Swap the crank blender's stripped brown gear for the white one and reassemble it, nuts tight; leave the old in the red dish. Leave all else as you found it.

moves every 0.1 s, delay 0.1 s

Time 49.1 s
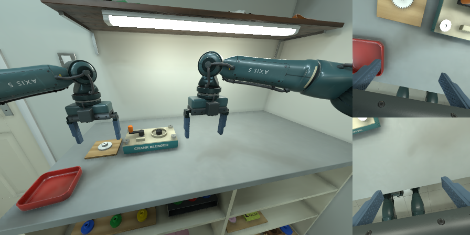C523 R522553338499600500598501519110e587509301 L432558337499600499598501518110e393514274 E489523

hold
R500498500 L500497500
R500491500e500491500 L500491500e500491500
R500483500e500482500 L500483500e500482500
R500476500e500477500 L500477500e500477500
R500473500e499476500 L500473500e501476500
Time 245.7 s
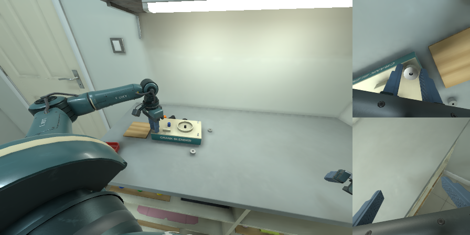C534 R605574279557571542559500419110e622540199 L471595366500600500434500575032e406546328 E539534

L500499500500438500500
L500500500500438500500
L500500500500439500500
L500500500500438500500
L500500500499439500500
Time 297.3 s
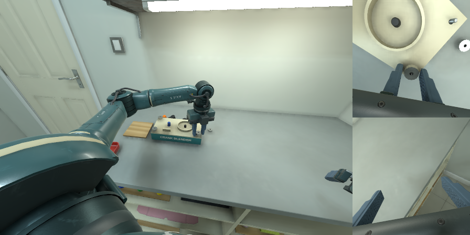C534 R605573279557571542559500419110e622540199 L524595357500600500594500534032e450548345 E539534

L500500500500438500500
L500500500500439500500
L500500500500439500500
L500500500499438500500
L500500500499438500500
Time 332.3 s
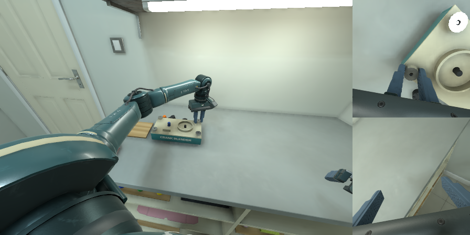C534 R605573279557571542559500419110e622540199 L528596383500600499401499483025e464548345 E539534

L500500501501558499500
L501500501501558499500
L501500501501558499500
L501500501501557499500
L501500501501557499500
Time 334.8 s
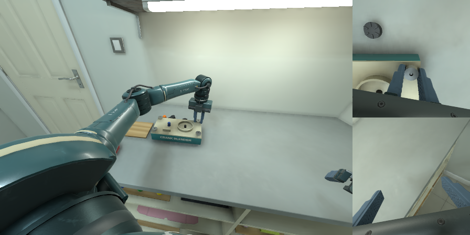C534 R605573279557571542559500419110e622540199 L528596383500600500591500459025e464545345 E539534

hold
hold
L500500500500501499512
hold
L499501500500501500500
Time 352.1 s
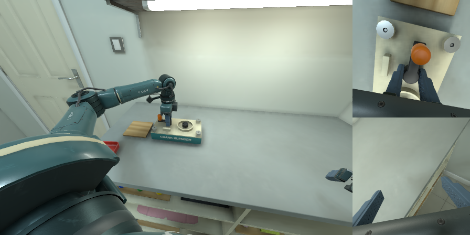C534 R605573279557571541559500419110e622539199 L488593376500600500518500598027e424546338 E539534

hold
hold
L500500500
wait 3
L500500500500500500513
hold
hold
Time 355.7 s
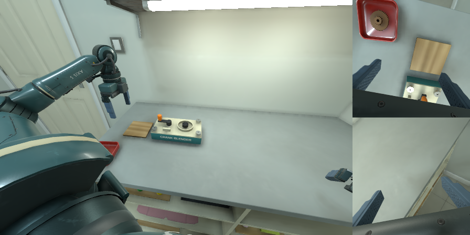C534 R605573279557571542559500419110e622539199 L437566365500600500518500598110e392540312 E539534

done
